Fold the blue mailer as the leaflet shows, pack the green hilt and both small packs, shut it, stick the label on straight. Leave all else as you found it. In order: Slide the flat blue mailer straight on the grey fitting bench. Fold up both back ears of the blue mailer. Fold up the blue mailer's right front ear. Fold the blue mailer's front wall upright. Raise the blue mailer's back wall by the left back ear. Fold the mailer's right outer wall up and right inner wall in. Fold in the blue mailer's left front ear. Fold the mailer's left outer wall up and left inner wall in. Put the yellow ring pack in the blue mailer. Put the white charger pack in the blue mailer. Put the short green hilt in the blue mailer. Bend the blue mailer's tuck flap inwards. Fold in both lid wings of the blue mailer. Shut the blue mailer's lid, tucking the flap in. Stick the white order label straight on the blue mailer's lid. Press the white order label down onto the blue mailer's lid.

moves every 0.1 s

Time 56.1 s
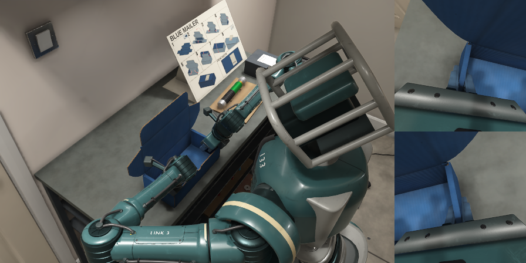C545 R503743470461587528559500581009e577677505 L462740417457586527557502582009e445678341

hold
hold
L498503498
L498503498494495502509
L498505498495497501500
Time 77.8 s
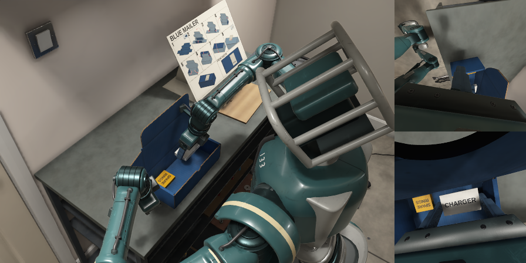C545 R488734457476595518558499581085e555665498 L462717393508592538443473577000e455673298

R493537504e494520498
R497526503e497514498
R500516501
R501507500
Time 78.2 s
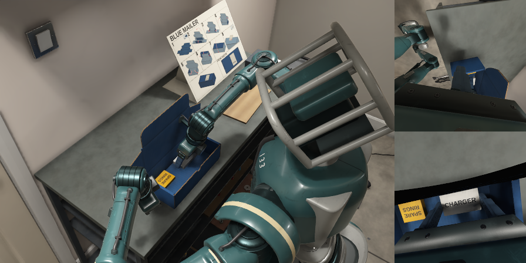C545 R487744458475595518558499581085e553672497 L462716393508592538443473577000e455673298

hold
R500501501
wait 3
R500501500499500500511
hold
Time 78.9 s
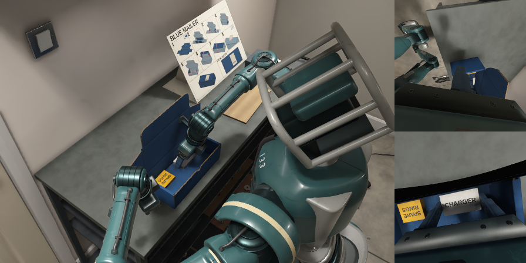C545 R487744458475595518558500581090e554672497 L462716393508592538443473577000e455673298

R500500501500500500500
hold
hold
hold
R503486498
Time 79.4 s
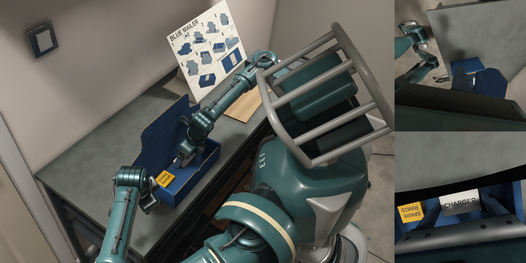C545 R487744458475595518558500581096e554672497 L462716393508592538443473577000e455673298

R506472495
R509461493
R512455493e507475502
R516457498500498499500e513474504
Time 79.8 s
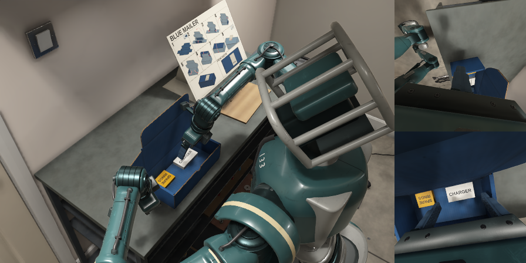C545 R491726455475595518558500582096e556664498 L462716393508592538443473577000e455673298

R519464505500494499500
R523479516501489498500
R526492524501485496497
R527498527501483496500
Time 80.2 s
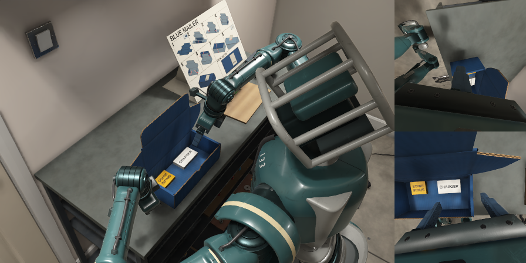C545 R502717463476596514541497591093e570659503 L462716393508592538443473577000e455673298

R527500528501483496497
R527500528501483496500
R526500529501483496497e543503504
R525501529501483496500e540502501
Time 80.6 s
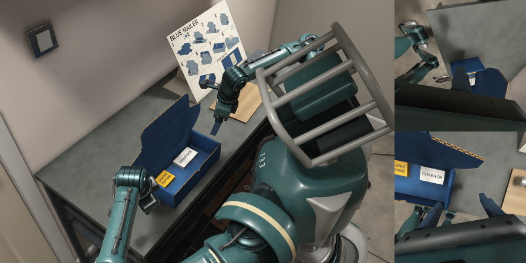C545 R514718476478597509516495599087e590661506 L462716393508592538443473577000e455673298

R523501530501483496497
R520502532502482496500
R517503534502482496497
R513504536501483496500
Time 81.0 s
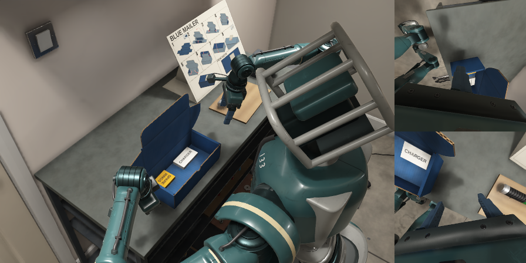C545 R523719490482598504489493599081e604663505 L462716393508592538443473577000e455673298

R510505537501483496497
R509506537501482496500
R507506537502482496497
R506505538502483497500e500500500
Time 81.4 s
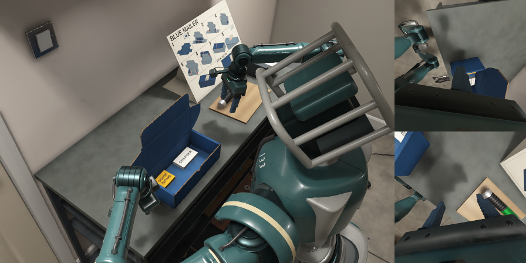C545 R527721507487599501462494592075e609665504 L462716393507592538443473577000e455673298

R506505538501483497497e499498500
R507506538501483496500
R507506537502482496497
R507506537502482496500
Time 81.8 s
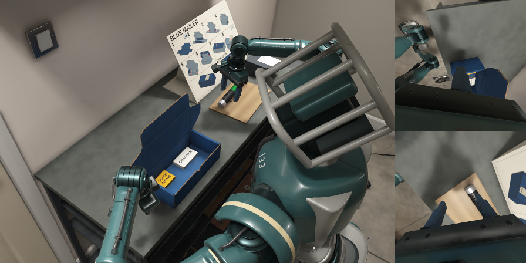C545 R530724523493600500439496579069e607665505 L462716393508592538443473577000e455673298

R506505537502482496497
R506506537502483497500
R507506537501483497497
R506505532501485497500
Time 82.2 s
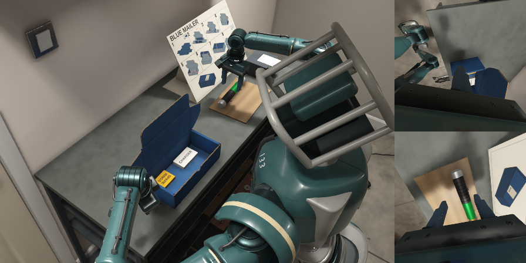C545 R533726540498600499420499561063e602666506 L462716393507592538443473577000e455673298

R504504524501488497497
R502501513
R500500504501498500500
hold
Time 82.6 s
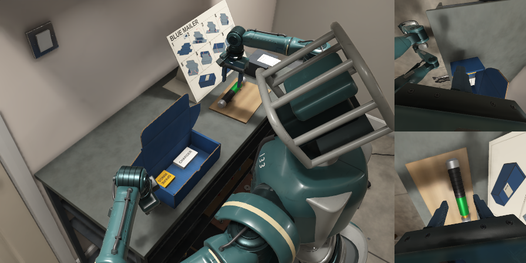C545 R534727545500600500415500553060e598667506 L462716393508592538443473577000e455673298

hold
R502512502e500501500
R503524505500499500500e499504500
R503528505
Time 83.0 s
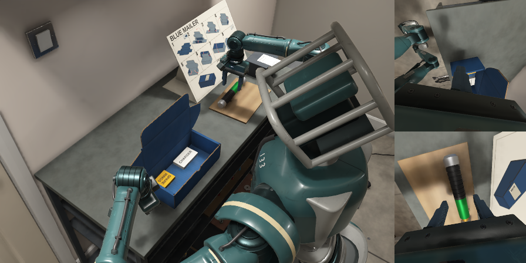C545 R535734546500600500415500553060e598668506 L462716393508592538443473577000e455673298

R501526502
R500521500
R500514500
R500507500
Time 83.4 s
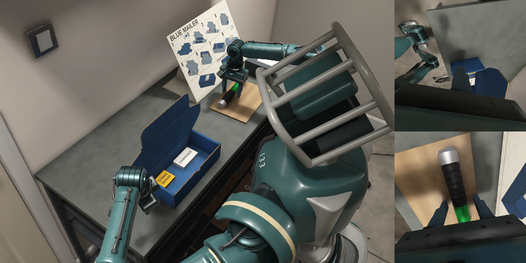C545 R535742546500600500415500553060e597671506 L462716393508592538443473577000e455673298

hold
hold
R500500501500500500496
hold
R500500500
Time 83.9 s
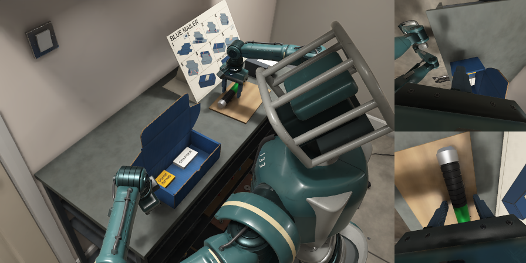C545 R535742546500600500415500553060e597671506 L462716393508592538443473577000e455673298

hold
hold
R500500500500500500496
hold
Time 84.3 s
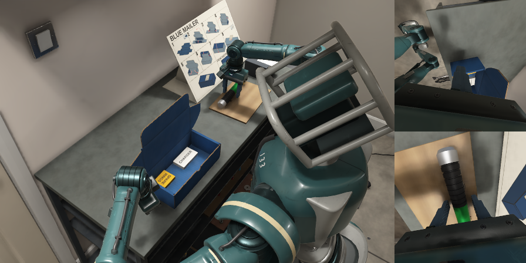C545 R535742546500600500415500553052e597671506 L462716393508592538443473577000e455673298

R500500500500500500496
hold
R500500500500500500496
hold
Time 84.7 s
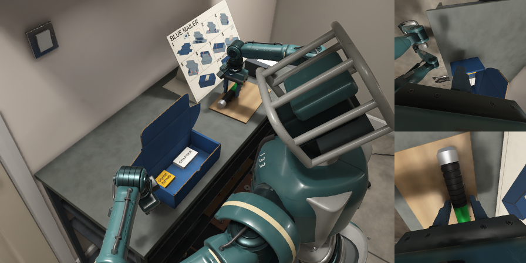C545 R535742546500600500415500553044e597671506 L462716393508592538443473577000e455673298

R500500500500500500496
hold
R500500500500500500496
hold
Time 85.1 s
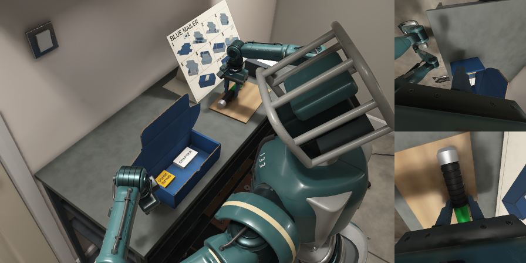C545 R535742546500600500415500553036e597671506 L462716393508592538443473577000e455673298

R500500500500500500496
hold
R500500500500500500496
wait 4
R500491499
